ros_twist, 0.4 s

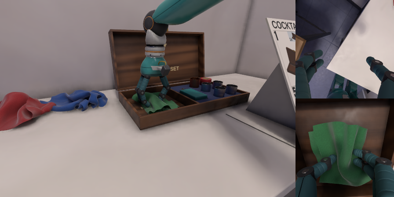R 592 -254 27, 0 2 -100, 0 100 2, 36, tips 0 -27 145, 12 26 147, -12 26 146. L 425 283 160, 0 1 -100, 49 -87 -1, 96, tips 0 57 146, 12 -56 146, -12 -56 147. Base. Head -26 22. Camera 192 -40 216, 84 -40 -37, -43 -90 0

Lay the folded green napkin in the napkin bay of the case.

right_twist: {linear: {x: -0.001, y: 0.003, z: -0.002}, angular: {x: 0.00, y: 0.00, z: 0.00}}
right_gripper: {position: 0.091}
right_thumb: {thumb_x: 0.000, thumb_y: -0.079, thumb_z: -0.004}
right_index: {index_x: 0.000, index_y: 0.071, index_z: -0.002}
right_middle: {middle_x: 0.000, middle_y: 0.066, middle_z: 0.000}
left_twist: {linear: {x: 0.000, y: 0.000, z: 0.000}, angular: {x: 0.00, y: 0.00, z: 0.00}}
left_gripper: {position: 0.096}
left_thumb: {thumb_x: 0.000, thumb_y: 0.000, thumb_z: 0.000}
left_index: {index_x: 0.000, index_y: 0.000, index_z: 0.000}
left_middle: {middle_x: 0.000, middle_y: 0.000, middle_z: 0.000}
cmd_vel: {linear: {x: 0.000, y: 0.000}, angular: {z: 0.000}}
head: {pan: 0.00, tilt: 0.00}
